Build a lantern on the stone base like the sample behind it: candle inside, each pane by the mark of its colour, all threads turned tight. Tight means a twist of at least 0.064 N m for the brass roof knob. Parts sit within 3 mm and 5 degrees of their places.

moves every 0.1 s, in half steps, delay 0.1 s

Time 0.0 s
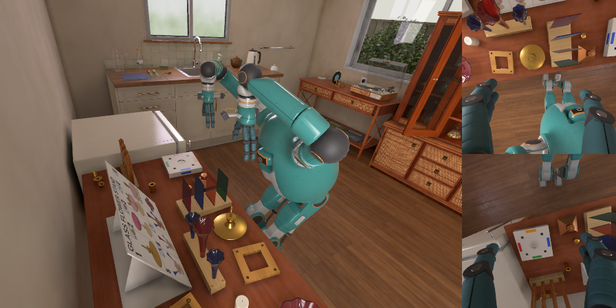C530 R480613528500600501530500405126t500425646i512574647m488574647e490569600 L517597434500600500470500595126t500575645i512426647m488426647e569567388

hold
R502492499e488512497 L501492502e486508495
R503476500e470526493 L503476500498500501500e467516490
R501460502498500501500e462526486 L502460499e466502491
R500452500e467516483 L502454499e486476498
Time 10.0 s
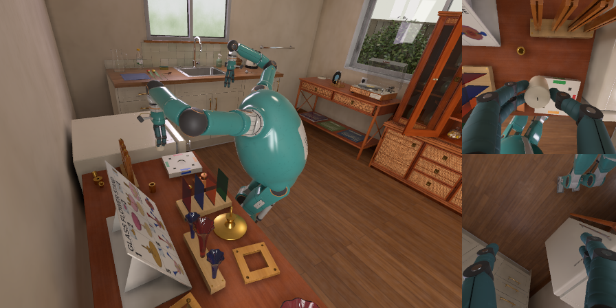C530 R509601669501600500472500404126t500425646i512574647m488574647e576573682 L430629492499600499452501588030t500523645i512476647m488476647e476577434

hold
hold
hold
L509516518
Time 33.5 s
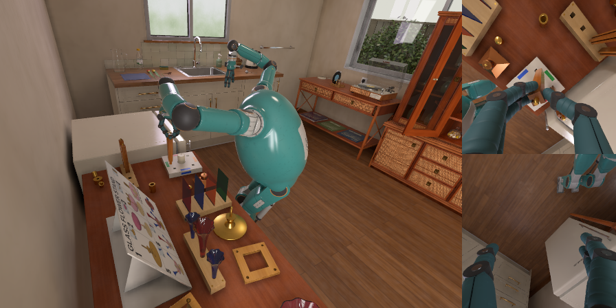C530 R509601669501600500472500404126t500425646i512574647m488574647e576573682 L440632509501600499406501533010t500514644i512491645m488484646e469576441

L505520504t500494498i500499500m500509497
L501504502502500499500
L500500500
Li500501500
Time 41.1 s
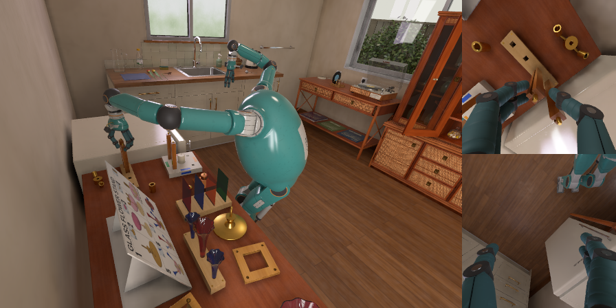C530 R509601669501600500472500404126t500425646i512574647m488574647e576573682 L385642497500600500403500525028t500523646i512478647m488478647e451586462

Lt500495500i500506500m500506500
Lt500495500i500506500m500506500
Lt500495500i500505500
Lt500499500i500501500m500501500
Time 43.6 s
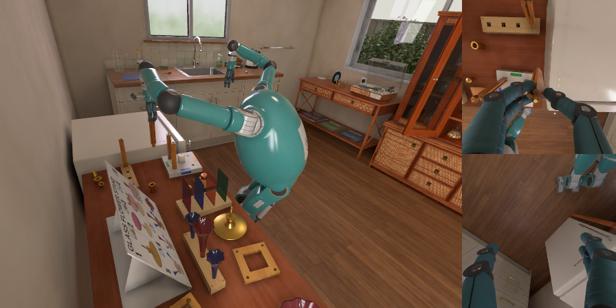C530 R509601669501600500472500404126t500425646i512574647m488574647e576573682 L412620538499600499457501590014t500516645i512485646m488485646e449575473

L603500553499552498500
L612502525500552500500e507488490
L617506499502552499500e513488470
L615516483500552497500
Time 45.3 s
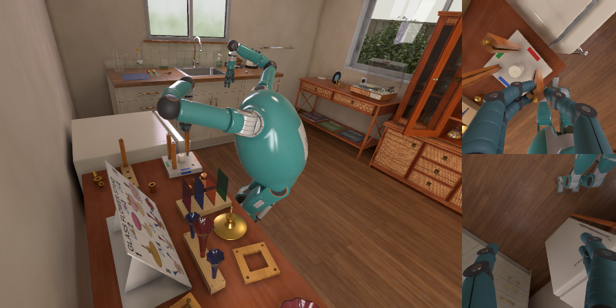C530 R509601669501600500472500404126t500425646i512574647m488574647e576573682 L454636544500600499533501594014t500516645i512485646m488485646e449579470

L500524500
L500520500
L500514500
hold
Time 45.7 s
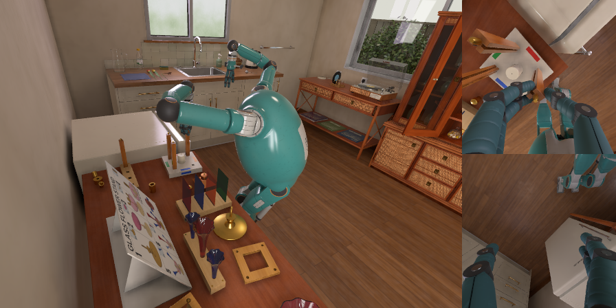C530 R509601669501600500472500404126t500425646i512574647m488574647e576573682 L454641544500600499533501594014t500516645i512485646m488485646e448582470

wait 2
Lt500493498i500505499m500505499
Lt500499500i500501500m500501500
Lt500502500i500498500m500498500
Lt500503500i500497500m500497500
Lt500504499i500496499m500496499
Lt500505500i500494500m500494500
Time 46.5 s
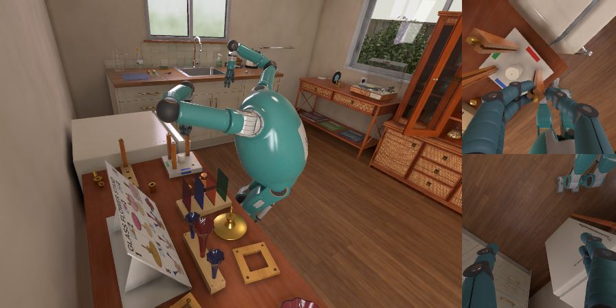C530 R509601669501600500472500404126t500425646i512574647m488574647e576573682 L454641544500600499533501594020t500519646i512482647m488482647e448582470

Lm500496500
hold
hold
Lt500501500
L500494500
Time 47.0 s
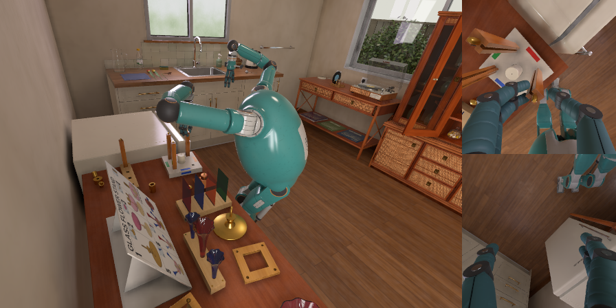C530 R509601669501600500472500404126t500425646i512574647m488574647e576573682 L454641544500600499533501594028t500523646i512478647m488478647e448582470

L500480500
L500462500e504478502
L500446500e510468503
L502442499
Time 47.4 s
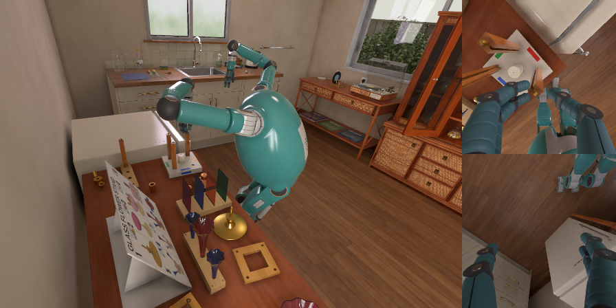C530 R509601669500600500472500404126t500425646i512574647m488574647e576573682 L454635544500600499533501594029t500524646i512478647m488478647e448580470

L502452499
L500466500
L500486500
hold
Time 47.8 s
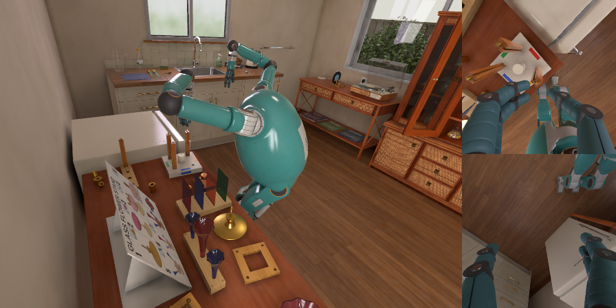C530 R509601669501600500472500404126t500425646i512574647m488574647e576573682 L454626544500600499533501594029t500524646i512478647m488478647e450575470

hold
B502498500
B509492501
B518483501
B526476501
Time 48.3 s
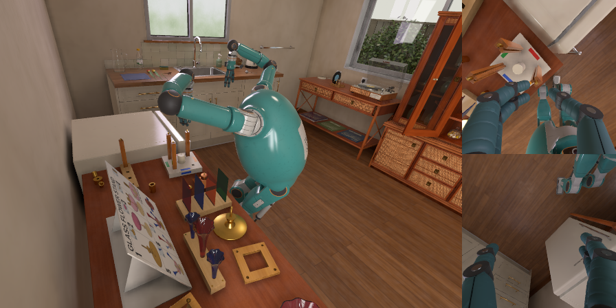C530 R509601670500600500472500404126t500425646i512574647m488574647e575573683 L453626545500600499533501594029t500524646i512478647m488478647e449575472

B531472501
B531471502
B528474501
B521481501
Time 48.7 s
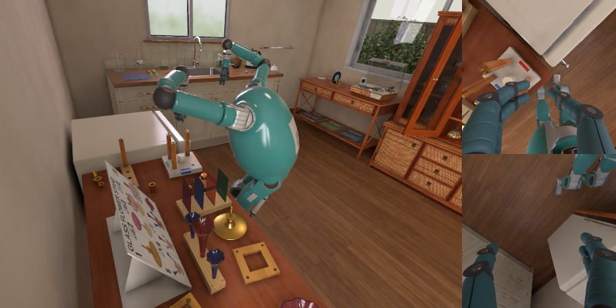C530 R499602685501600500473500404126t500425646i512574647m488574647e566573697 L444626559500600499533501595029t500524646i512478647m488478647e441575485

B512489501
hold
hold
hold
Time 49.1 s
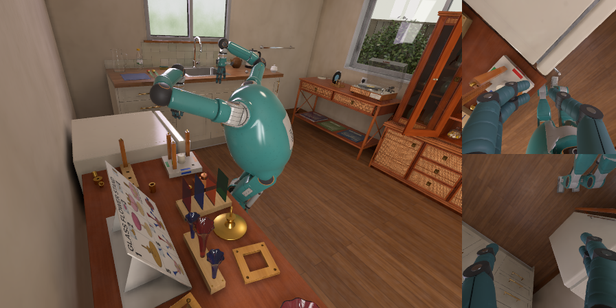C530 R494602692501600500473500404126t500425646i512574647m488574647e561573705 L440626567500600498532501595029t500524646i512478647m488478647e437575493

hold
hold
hold
hold
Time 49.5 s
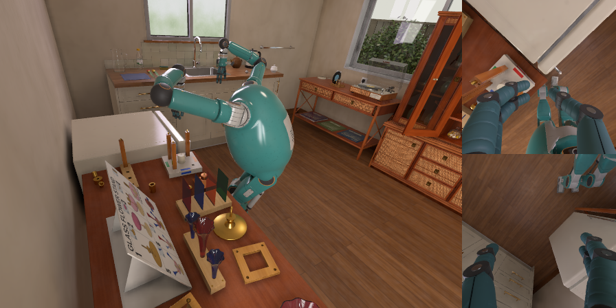C530 R494601692501600500473500404126t500425646i512574647m488574647e561573704 L440626566500600499532501595029t500524646i512478647m488478647e437575492

L486490485
L467482470
L443484448500498500500
L424492430
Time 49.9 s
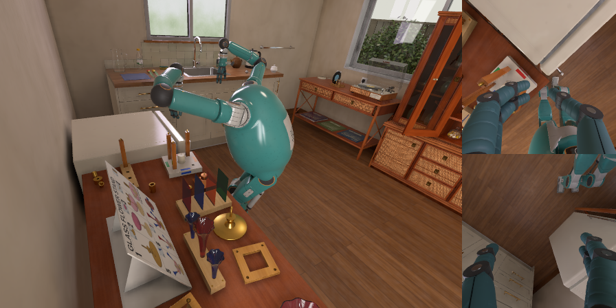C530 R495601692501600500473500404126t500425646i512574647m488574647e561573704 L437624563500600499532501595029t500524646i512478647m488478647e438575489

L413498418500498500500
L409498416500498500500
L409500416500498500500e526504455
L410500418501498502500
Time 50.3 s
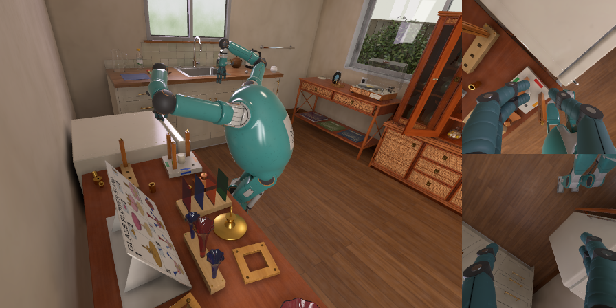C530 R494601691501600500473500404126t500425646i512574647m488574647e561573704 L419623546500600499531501595029t500524646i512478647m488478647e443578477

L409498416501498502500
L409502416500498500500
L407502417
L410504420500498503500
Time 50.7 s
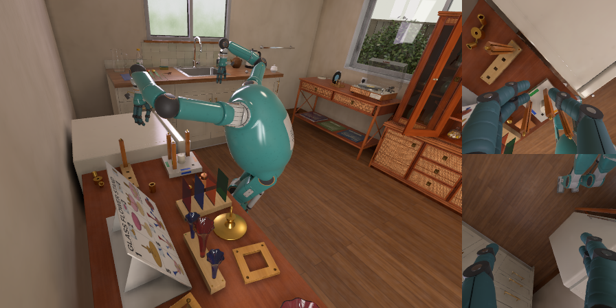C530 R494601691501600500473500404126t500425646i512574647m488574647e561573704 L397623526501600500529500596029t500524646i512478647m488478647e446580472

L419518426
L432532436500498500500
L455540461500498500500
L478540484
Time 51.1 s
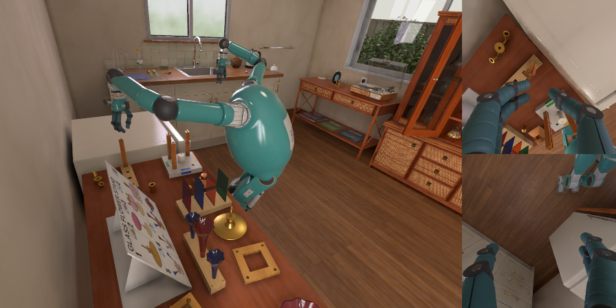C530 R495601691501600500473500404126t500425646i512574647m488574647e561573704 L382627512501600500528500596029t500524646i512478647m488478647e444583473

L495526496
hold
L500500500
hold
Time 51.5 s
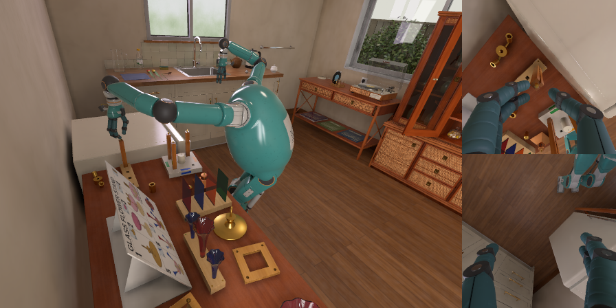C530 R495601692501600500473500404126t500425646i512574647m488574647e561573704 L380632510501600500527500596029t500524646i512478647m488478647e444585473

hold
L500508503498498501500
L500516503
L498524501
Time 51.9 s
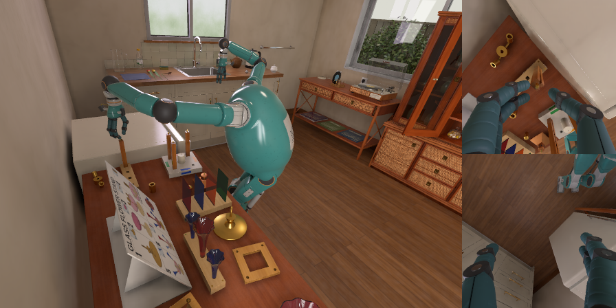C530 R494601692501600500473500404126t500425646i512574647m488574647e561573704 L379633510500600499527501596029t500524646i512478647m488478647e444585473

L498528501
L500532500
L500532500
L499524498
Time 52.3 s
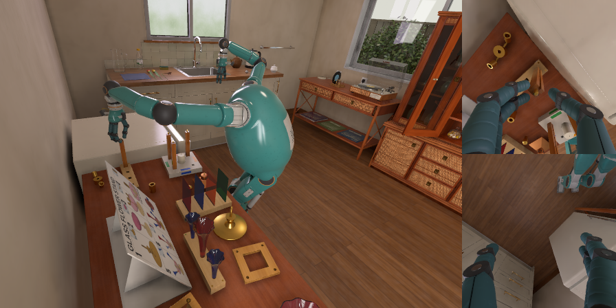C530 R494601692501600500473500404126t500425646i512574647m488574647e561573704 L379640510500600499527501596029t500524646i512478647m488478647e444588472

L500516500
L500508500
Le500494500
hold
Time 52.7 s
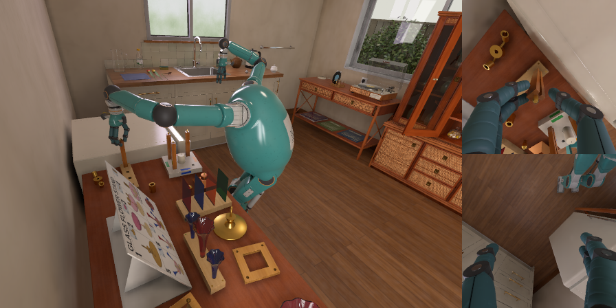C530 R494601692501600500473500404126t500425646i512574647m488574647e561573704 L379643510500600499527501596029t500524646i512478647m488478647e444588472

hold
Lt500496500i500504500m500504500
Lt500495500i500505500m500505500
Lt500495500i500505500m500505500
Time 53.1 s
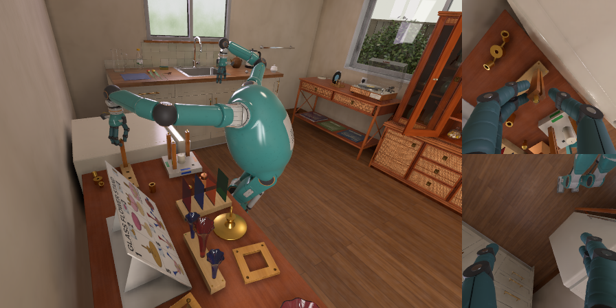C530 R494601692500600500473500404126t500425646i512574647m488574647e561573704 L379643510500600499527501596028t500523646i512478647m488478647e444588472

Lt500495500i500505500m500505500
Lt500495500i500505500m500505500
Lt500499500i500505500m500505500
Lt500497499i500502499m500502499
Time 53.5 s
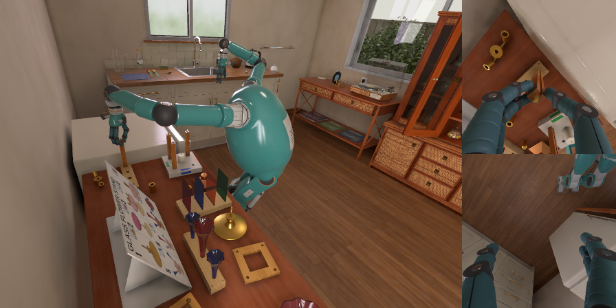C530 R494601692501600500473500404126t500425646i512574647m488574647e561573704 L379643510500600499527501596017t500518646i512483647m488483647e444588472

Lt500492497i500505498m500505498
Lt500486494i500508496m500508496
Lt500486494i500509496m500510496
Li500510496m500511496
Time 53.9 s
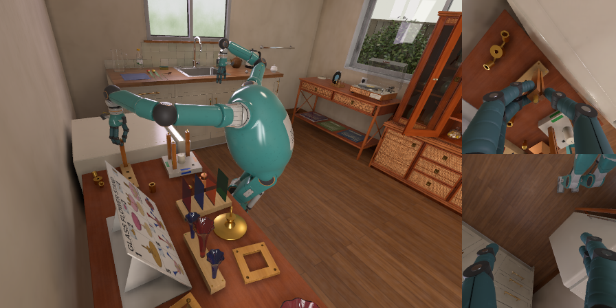C530 R494601692501600500473500404126t500425646i512574647m488574647e561573704 L379643510500600499527501596014t500516645i512485646m488484647e444588472

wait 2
L500486500
L500470500
L500450500
L503434500
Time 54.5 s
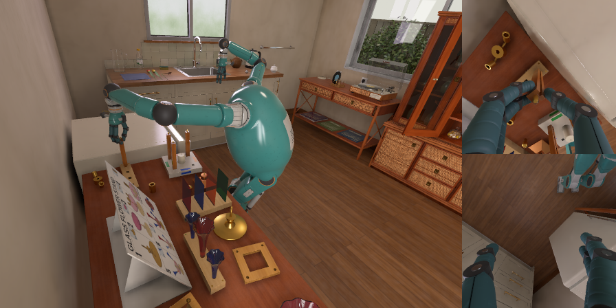C530 R494601691501600500473500404126t500425646i512574647m488574647e561573704 L379639510500600499527501596014t500516645i512485646m488485646e444586473

L503414500
L502400499
L500400500
L501412502
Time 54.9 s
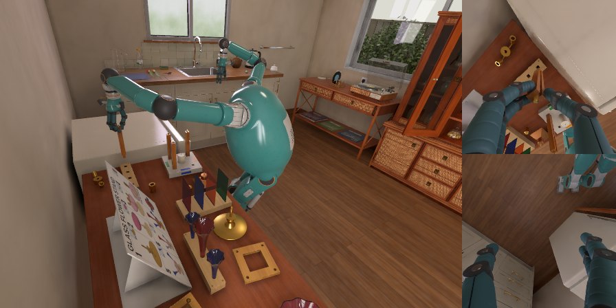C530 R494601691501600500473500404126t500425646i512574647m488574647e561573704 L379622510500600499526501596014t500516645i512485646m488485646e443581475

L501434502
L500454500e502470516
L500478500
L500492500
